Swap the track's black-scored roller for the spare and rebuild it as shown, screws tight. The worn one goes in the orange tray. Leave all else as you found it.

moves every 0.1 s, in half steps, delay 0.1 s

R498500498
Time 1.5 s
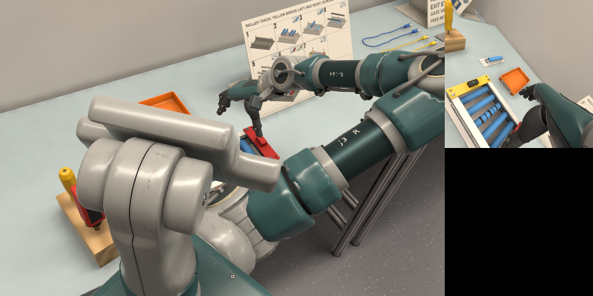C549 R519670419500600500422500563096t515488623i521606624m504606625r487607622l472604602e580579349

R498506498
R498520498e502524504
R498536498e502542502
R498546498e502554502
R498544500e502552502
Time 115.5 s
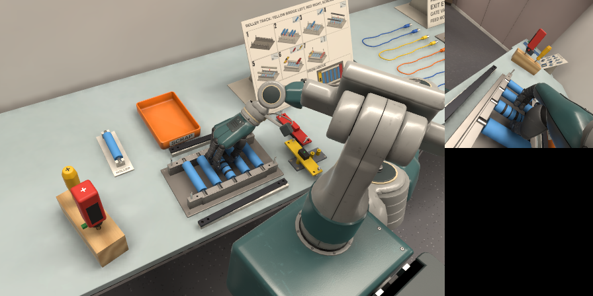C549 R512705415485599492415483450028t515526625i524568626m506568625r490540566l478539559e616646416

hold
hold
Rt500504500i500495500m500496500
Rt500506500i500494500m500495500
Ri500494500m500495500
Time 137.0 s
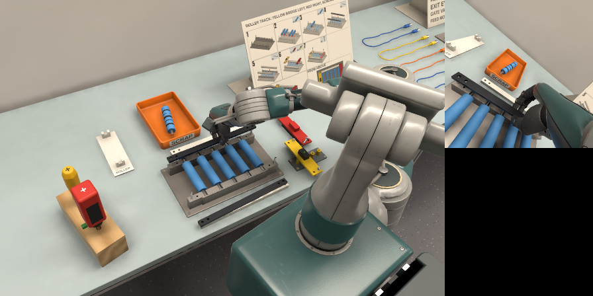C549 R508696431500600501451499587011t515534625i524560625m506560625r490543556l478542551e603642423

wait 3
R498500496502500498500
hold
R498502496500498500500
R500506498498500504500
R502510498496500506500
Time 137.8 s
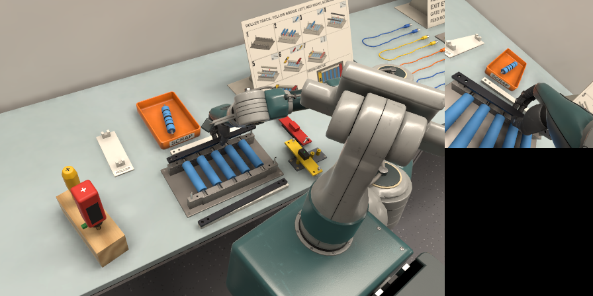C549 R508697431500600501450499587011t515534625i524560625m506560625r490543556l478542551e603643423

R502512498
R500512498498500504500
R498514498
R500514498
R500514496
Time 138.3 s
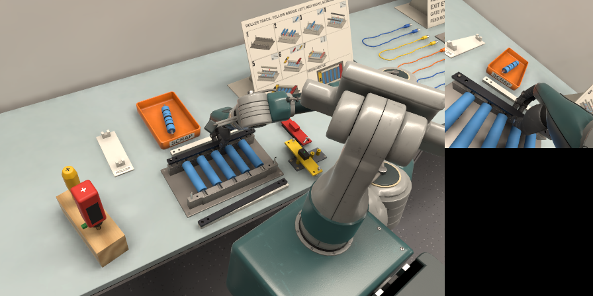C549 R508701431497600499451499587011t515534625i524560625m506560625r490543556l478542551e605644422

R500512496
R500508496
hold
hold
R500498498500500500500
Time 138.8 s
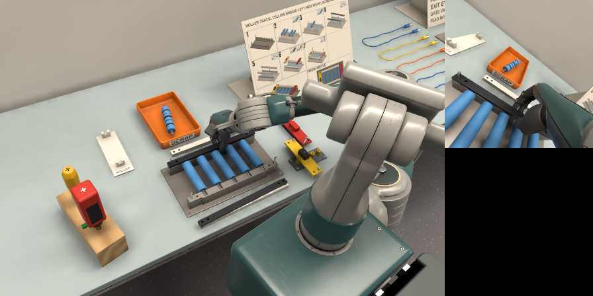C549 R508702431497600500450499587011t515533625i524560625m506560625r490543556l478542551e605645422

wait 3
Rt501511496i499494498m500496498
Rt500503499i500498499m500499499
Rt500499500i500501500m500501500
Rt500499500i500502500m500501500
Rt500499500i500502500m500502500
Rt500498500i500502500m500502500
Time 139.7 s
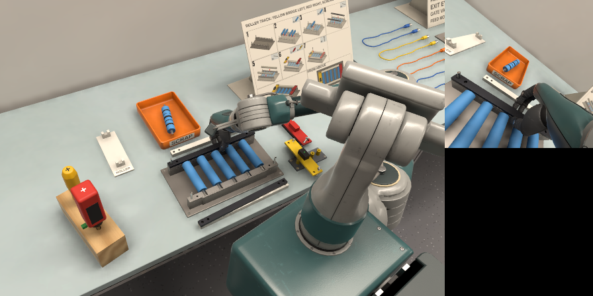C549 R508702431496600500451499587015t515531625i524561625m506561625r490543556l478542551e605645422

Rt500494500i500506500m500506500r500499502l500499501
Rt500495500i500505500m500505500r500499504l500499503
Rl501498506
Rr500499506
R498496496t500498500i500502500m500502500l500500502
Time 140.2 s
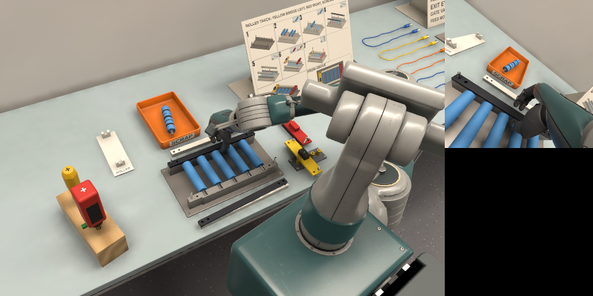C549 R508702431496600500451499587026t515526625i524567625m506567625r490542560l478540555e605645422

R498476496i500502500r500499504l500500502
R500456492500492500500r500499503l501499502
R504446480500466500500r500500502l501499503
R508452466500438498500
R512470456500418498500
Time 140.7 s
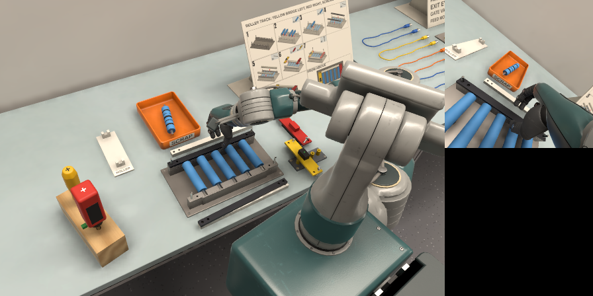C549 R509694429497600499438499579030t515524625i524569625m506569625r490540566l479539559e610641420

R512488452500408500500
R512498452502402502500
R512500452502400502500e530490482
R512500450500402500500e510490494
R510498450500402500500
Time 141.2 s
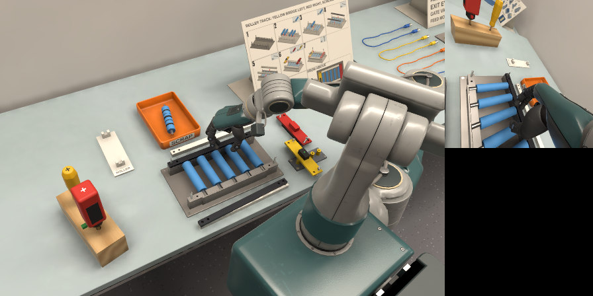C549 R513692417500600500401500510030t515524625i524569625m506569625r490541566l479539559e618639415

R510500450500400500500
R512500448500400500500
R512500448498400500500
R512500448498400500500
R512500448498400500500e444510528
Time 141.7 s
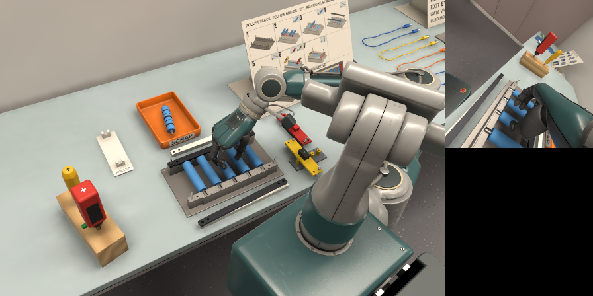C549 R516692404501600501433501426030t515524625i524569625m506569625r490541566l479539559e610641420

R514500448500402500500e432502528
R514500448500402500500
R514500448500402500500
R512500448500400498500
R512506452500404498500e420506520
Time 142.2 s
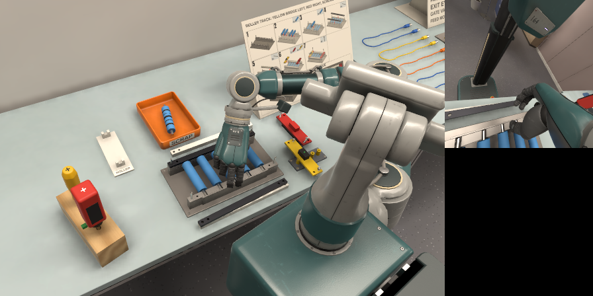C549 R519692394500600501503501400030t515524625i524569625m506569625r490541566l479539559e593643426

R510524458500420500500e430510512
R510542468500440500500
R506550480500466498500
R502546492
R500526498
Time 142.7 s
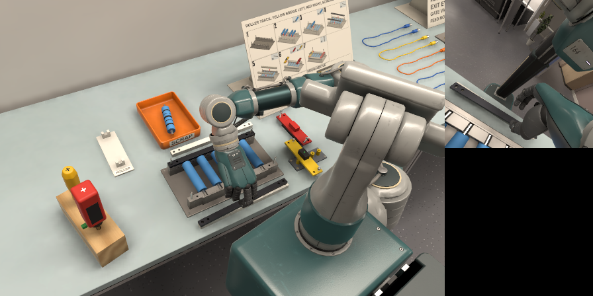C549 R521700386500600501554501416030t515524625i524569625m506569625r490541566l479539559e581647428

hold
hold
R500502496
R500516496
R500530498
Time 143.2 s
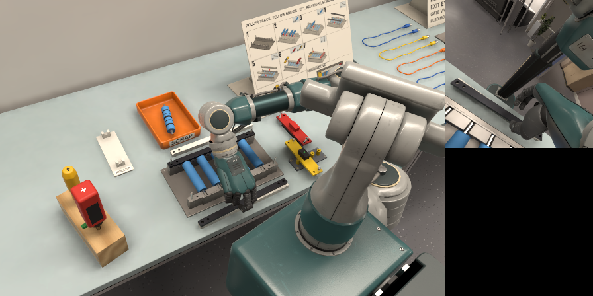C549 R522704387500600501553501415030t515524625i524569625m506569625r490541566l479539559e581648428

R498536498
R498532498
R500518496
hold
R500500496
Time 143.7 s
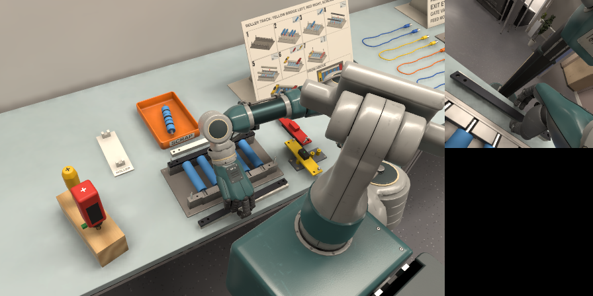C549 R521710386500600501553501415030t515524625i524569625m506569625r490541566l479539559e581651427

Rt500504500i500498500m500498500
Rt500506500i500495500m500495500
Rt500506500
Rt500505500i500495500m500495500
Rt500505500i500495500m500495500
Rt500505500i500495500m500495500
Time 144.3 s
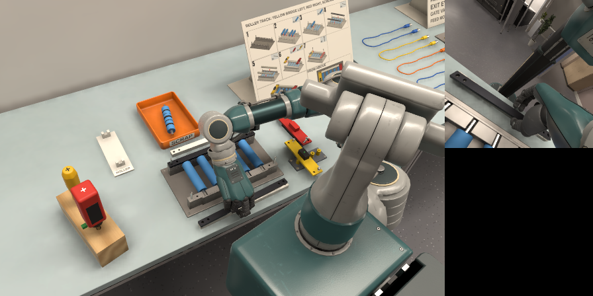C549 R521710386500600501553501415017t515531625i524563625m506563625r490541566l479539559e581651427

Rt500506500i500495500m500495500
Rt501504499i500499500m500499500
Rt501510497i499497499m500497498r500500499l500501499
Rt502515495i498494498m500494497r500500497l501500497
R500496498t501515494i499493497m500493496l501500497
R500474498t501516495i499491497m499491497r500500497l501500497
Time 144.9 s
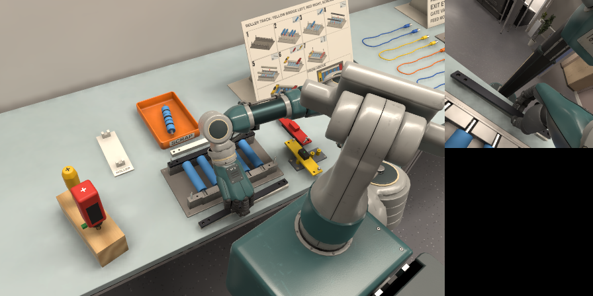C549 R521710386500600501553501415012t515534625i523561626m507561625r490541564l479539557e581651427

R500450498r500500497l501500497e504472504
R500426498m499492497e506460506
R496420502r500500497l500500498
R480438530502502498500
R466464558502506496500
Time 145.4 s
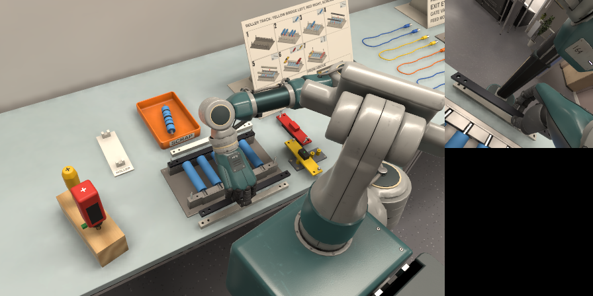C549 R521695387500600502553501415011t515534625i524560625m506560625r490540560l479539554e580644428

R462488564500506496500r500501498l500501498
R472498548500506498500
R484502524
Rr500501498l500501499
hold
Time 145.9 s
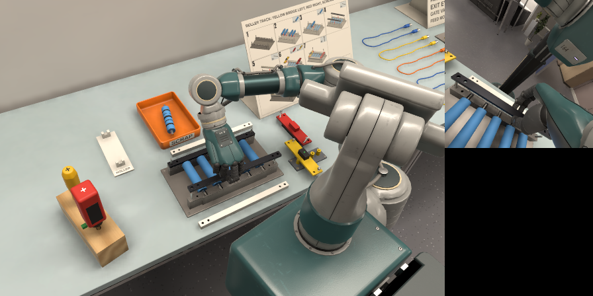C549 R514693399502600502549501413011t515534625i524560625m506560625r490541557l479540551e577643429

hold
R500502500r499502499l500501500
R498504500500500502500
R498506500
R498506498
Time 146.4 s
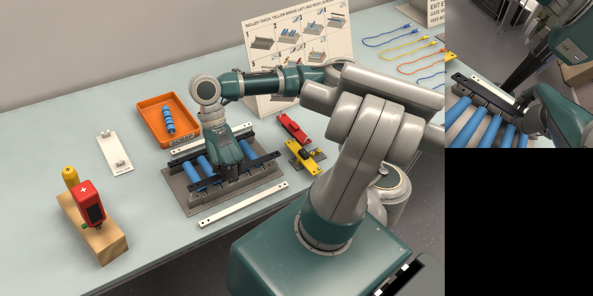C549 R514694400501600502549501413011t515534625i524560625m506560625r490543556l478542551e577644428

R500510498e502498500
R500514496
R500510498500500502500
hold
hold
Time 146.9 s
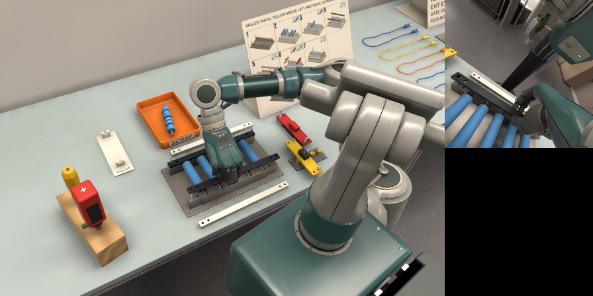C549 R514696400500600502550501413011t515534625i524560625m506560625r490543556l478542551e577644428

hold
R500500496
R500502496
hold
R500502498
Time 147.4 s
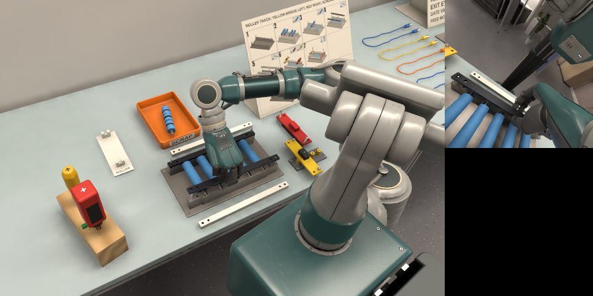C549 R514697400500600501550501413011t515534625i524560625m506560625r490543556l478542551e577644428

R500506498502500498500
R500510496504500496500
R498514496504500494500
R498514496
R498514498
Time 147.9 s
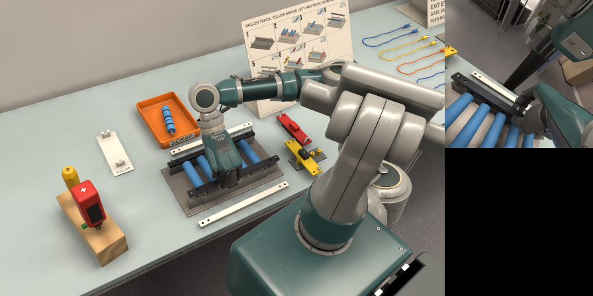C549 R514700400503600503550501413011t515534625i524560625m506560625r490543556l478542551e576645428

R500514498
R500514498
R500512496
R500508496
hold
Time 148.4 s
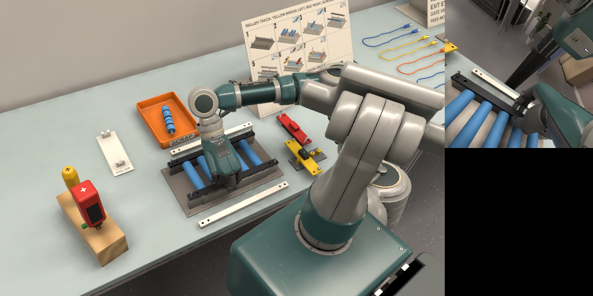C549 R514703400503600503550501413011t515534625i524560625m506559625r490543556l478542551e576647428

hold
R500498498
hold
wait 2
Rt501510497i499496499m500496499
Rt500502500i500499500m500499500
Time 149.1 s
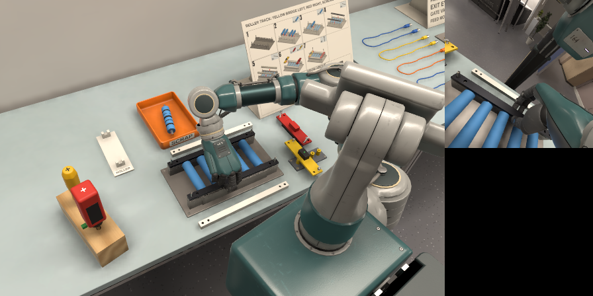C549 R514703400503600503550501413011t515533625i524560625m506560625r490543556l478542551e576647428

Rt500499500i500501500m500501500
Rt500499500i500501500m500502500
Rt500499500i500502500m500502500
Rt500498500i500503500m500502500
Rt500493499i500506500m500506500r500498502l500499502
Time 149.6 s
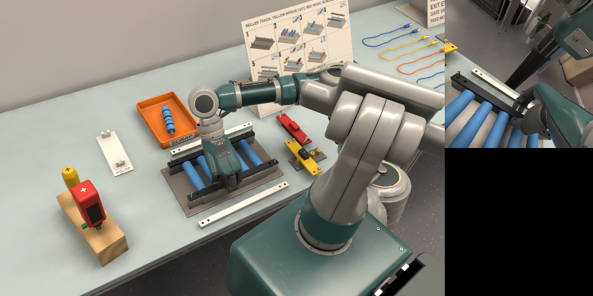C549 R514703400503600503550501413016t514531625i524562626m506562625r490543556l478542551e576647428

Rt500495499m500505500r500499504l500499503
Rr500498507l501498506
Rl501499504
R498492496t501498500i500502500m500502500r500500503l500500503
R498472496r500500502l500500502
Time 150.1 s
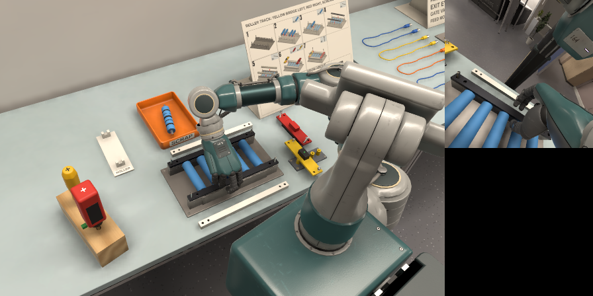C549 R514703400503600503550501413027t514526624i524567626m506567625r490541563l478540556e576647428

R506452490r500500502
R528446476500498502500
R550460458498498502500r500500501l501500501
R564488446498496504500r500499501
R558518450498498504500e556502492
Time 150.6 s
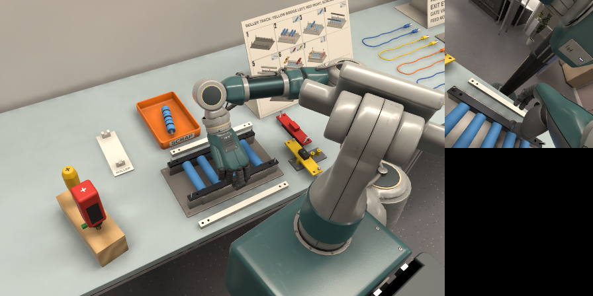C549 R521693394501600503550502414030t515524624i524569626m506569625r490541565l478540559e584644428

R534542468498498502500l500499501e534510494
R510550488e512520496
R500550496e500526496
R500540498e504516498
R500522496e502510498
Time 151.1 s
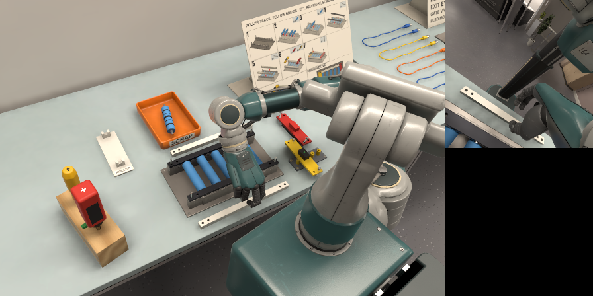C549 R527703389500600502552501414030t515524624i524569626m506569625r490540566l478539560e588648427

hold
hold
hold
R500516498
R500532500
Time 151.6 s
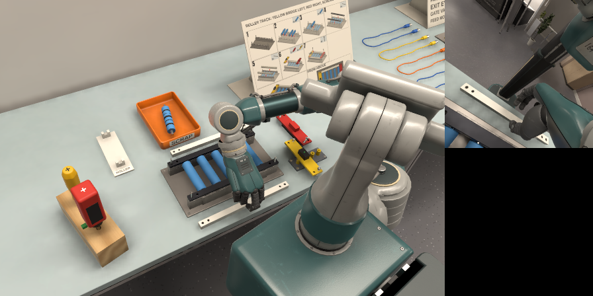C549 R527705389500600502552502414030t515524624i524569626m506569625r490540566l478539560e587649427

R500538498
R498532498
R500520498
R500508498
hold
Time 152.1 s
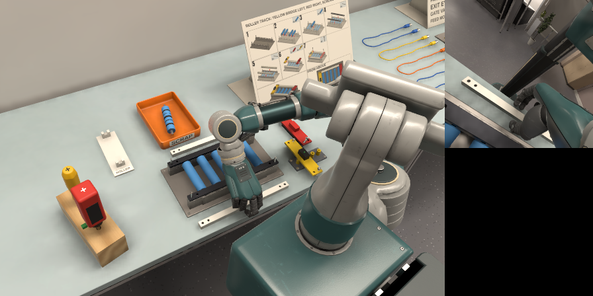C549 R527712389500600502552501414030t515524624i524569626m506569625r490540566l478539560e587652426

Rt500503500i500496500m500497500
Rt500505500i500494500m500495500
Rt500505500i500494500m500495500
Rt500505500i500493500m500495500
Rt500504500i500493500m500495500
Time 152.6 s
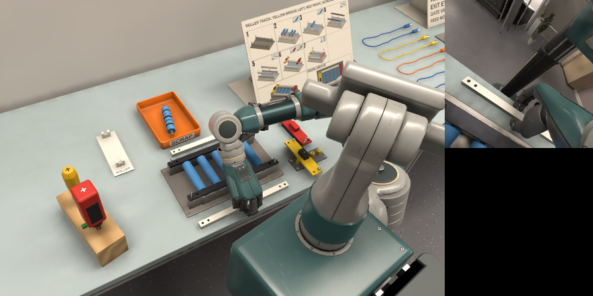C549 R527712389500600501552501414019t515529624i524563626m506563625r490540566l478539560e587652426

Rt500504500i500493499m500495500
Rt500505500i499492499m500495500
Rt499500500i499497499m500497500
Rt500507498i499495498m500497498l501500499
Rt501514495i498493497m500495497r500500497l501501498
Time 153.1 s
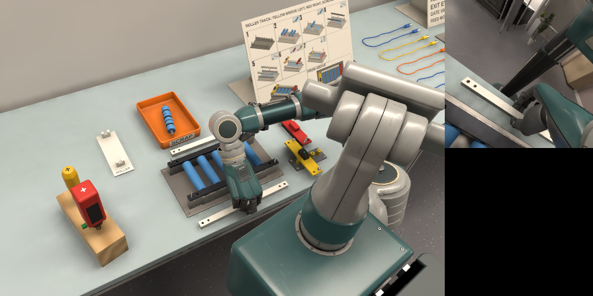C549 R527712389500600502552501414013t515531625i524558626m506559626r490540566l479539559e587652426

R500498498t502519493i498491497m500493496l501500497
R500482496r500500497l501500497
R500460496i498490497r500500497l501500497
R500440496m499492496r500500497
R498430500t502516495r500500497l500500498e504468504
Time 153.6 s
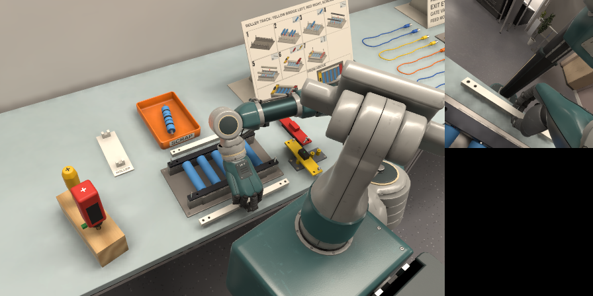C549 R527706389500600502552502414011t515533624i524559626m506559625r490540561l479539555e588649426

R494428510500502502500e504462504
R486432522m500492497r500501497l500501498
R476452542498502502500
R468472554496502504500
R470490552r500501499l500501499
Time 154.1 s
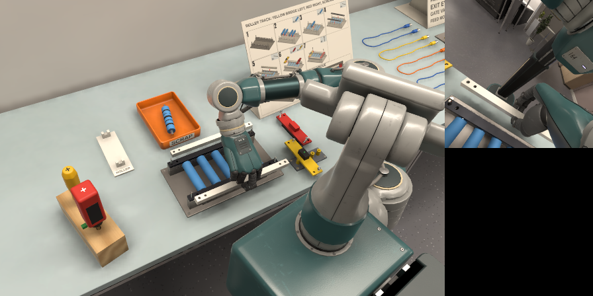C549 R522692397498600500550502414011t515532624i523558626m507559625r490541558l479540552e587643427

R478498536498500504500
R488500516500500502500
Rt502517494r500501499l500501499
hold
hold
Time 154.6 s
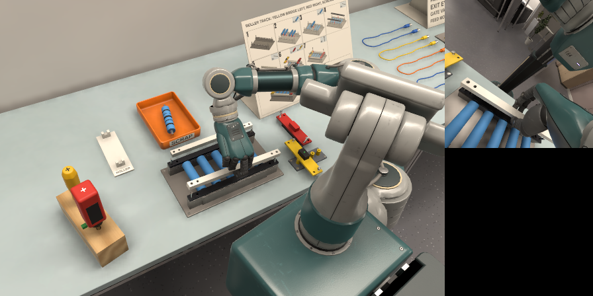C549 R519692402496600499550501413011t515532624i523558626m507559625r490542556l478542551e585643428

R498504498502500498500r499501499
R498508498502500496500
R498510496
R500508496
R500512496
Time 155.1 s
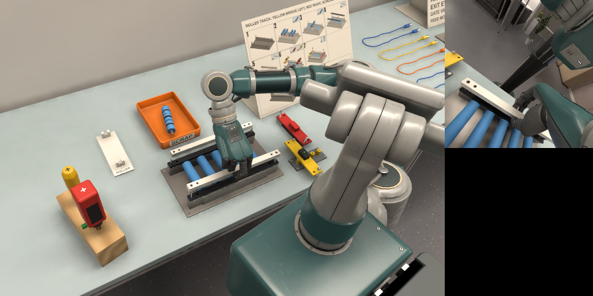C549 R519694402498600500550501413011t515533624i523558626m507559625r490543556l478542551e584644428

R500514498
R500512498
hold
hold
hold
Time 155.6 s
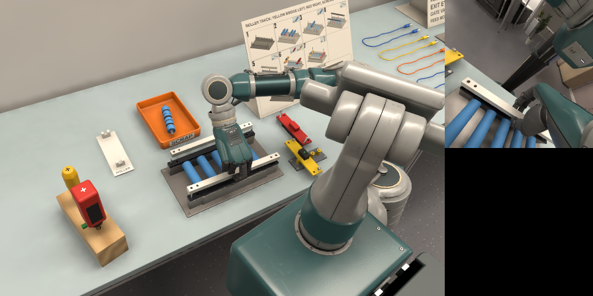C549 R519696402498600500550501413011t515533624i523558626m507559625r490543556l478542551e584645428

R500500496
R500502496
R500504496
R500504496502500498500
R498506496502500496500
R498508496504500496500
R498512498504500496500
